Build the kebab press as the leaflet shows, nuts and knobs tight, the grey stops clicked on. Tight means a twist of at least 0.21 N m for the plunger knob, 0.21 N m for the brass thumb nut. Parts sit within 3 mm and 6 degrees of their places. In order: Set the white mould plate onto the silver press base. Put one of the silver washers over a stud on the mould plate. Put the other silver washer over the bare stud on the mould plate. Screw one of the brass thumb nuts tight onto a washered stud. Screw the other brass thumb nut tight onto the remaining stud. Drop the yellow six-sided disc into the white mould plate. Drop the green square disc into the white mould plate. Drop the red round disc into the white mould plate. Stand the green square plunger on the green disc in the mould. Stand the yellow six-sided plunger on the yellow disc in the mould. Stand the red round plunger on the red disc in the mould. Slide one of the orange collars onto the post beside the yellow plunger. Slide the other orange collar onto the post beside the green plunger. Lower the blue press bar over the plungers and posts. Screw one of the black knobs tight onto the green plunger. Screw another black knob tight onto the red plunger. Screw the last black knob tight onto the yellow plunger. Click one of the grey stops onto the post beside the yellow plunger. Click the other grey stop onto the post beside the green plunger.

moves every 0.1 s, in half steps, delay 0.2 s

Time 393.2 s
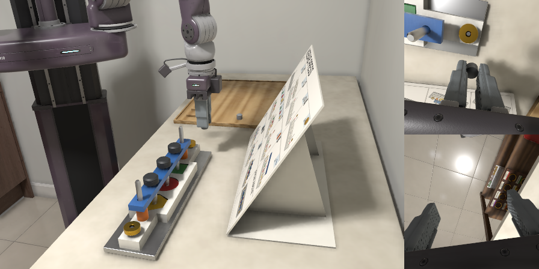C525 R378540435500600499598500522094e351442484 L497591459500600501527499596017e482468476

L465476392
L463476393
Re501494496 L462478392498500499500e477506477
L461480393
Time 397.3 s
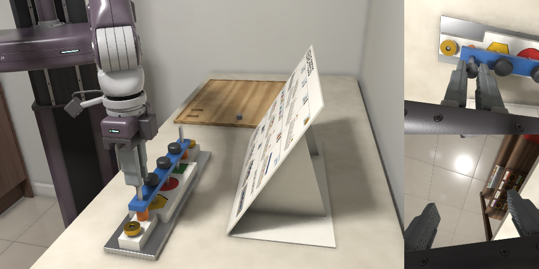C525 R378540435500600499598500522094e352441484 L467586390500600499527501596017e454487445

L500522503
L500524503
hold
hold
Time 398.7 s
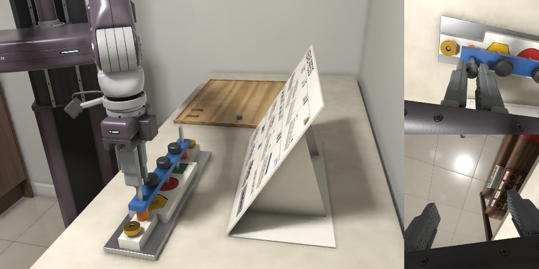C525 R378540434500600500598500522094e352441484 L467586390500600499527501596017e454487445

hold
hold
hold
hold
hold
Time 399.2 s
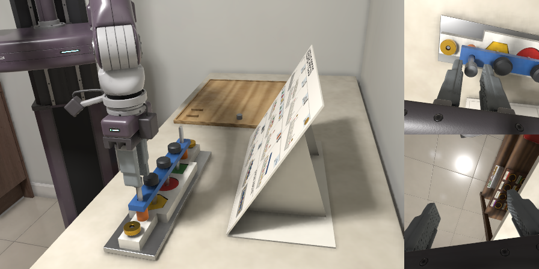C525 R378540435500600499598500522094e352441484 L467586390500600499527501596027e454487445

hold
L499486504
L501476508
L512476529
L523484555
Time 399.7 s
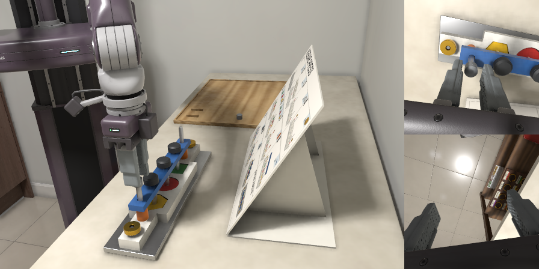C525 R378540435500600500598500522094e352441484 L467585390500600499527501596027e454486445

L536490583
L543496602500500500503
L550504616
L553508624
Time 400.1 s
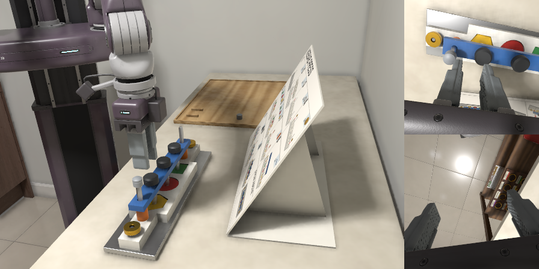C525 R378540435500600500598500522094e352441484 L471582400500600499527501596027e457477450

L555510625
L555512625
L555516625
L553518627
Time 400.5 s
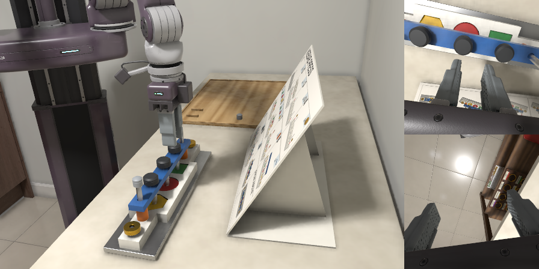C525 R378540435500600500598500522094e352441484 L483583425500600498527502596030e465468461

L553518627
L553518624
L555520623
L553522624
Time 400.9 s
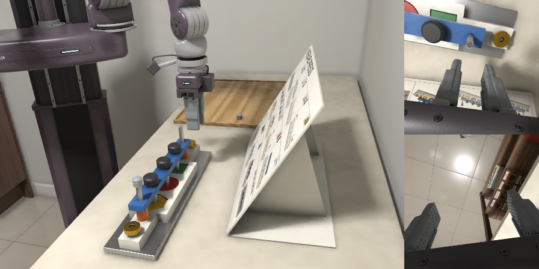C525 R378540435500600500598500522094e352441484 L494587451500600498527502596030e476465473

L555522625
L556522624
L553524624
L552526623
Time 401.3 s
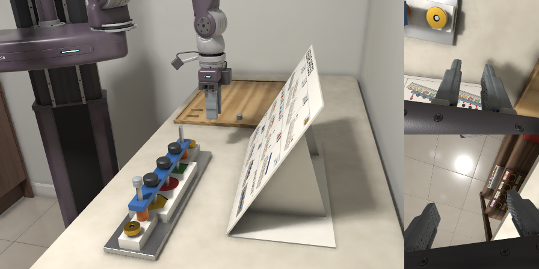C525 R378540435500600500598500522094e352441483 L506592476500600499527501596030e488467488

L551526617
L548526609
L540522591
L530520572
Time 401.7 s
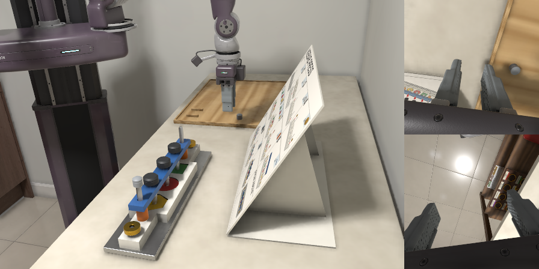C525 R379540435500600500598500522094e352441483 L517597501500600499527501596030e498472506

L523516550
L515512532
L507504517
L500500506503502500500
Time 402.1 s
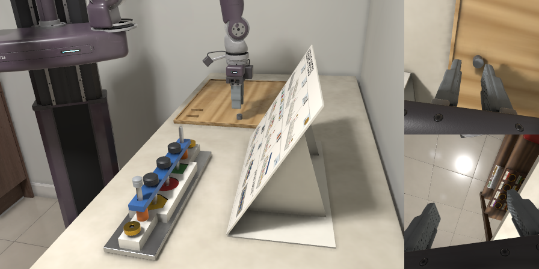C525 R378540435500600499598500522094e352441483 L524602517500600499527501596030e502478518

hold
hold
L498504499
L498510499
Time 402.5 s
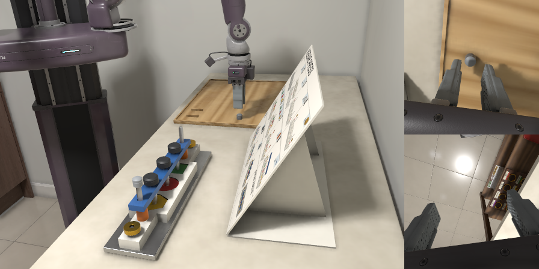C525 R378540435500600499598500522094e352441484 L525602519500600500527500596030e503478519

L498520499
L497530497
L497532497500498500500
L498528499
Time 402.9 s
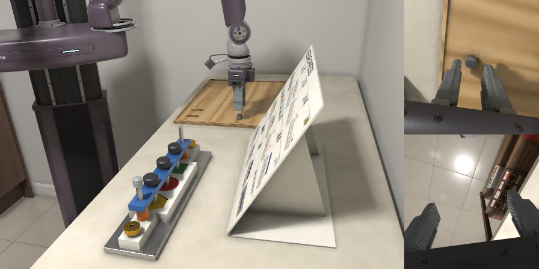C525 R378540435500600499598500522094e352441484 L525605519500600500527500596030e504481519

L498520499
L497512500
hold
hold
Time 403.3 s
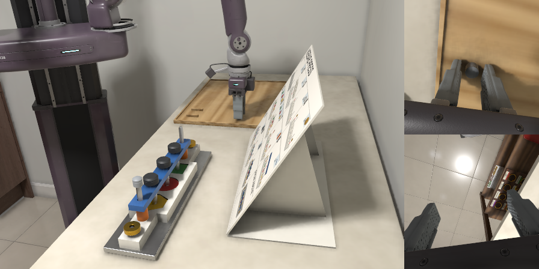C525 R379540435500600499598500522094e352441484 L525611518500600500526500596030e506486518

hold
L500498500500500500470
hold
hold
L497498500
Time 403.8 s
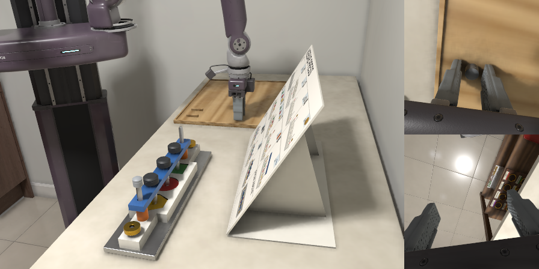C525 R378540435500600499598500522094e352441484 L525612518500600500527500596028e506487518

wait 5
L496500499
hold
hold
hold
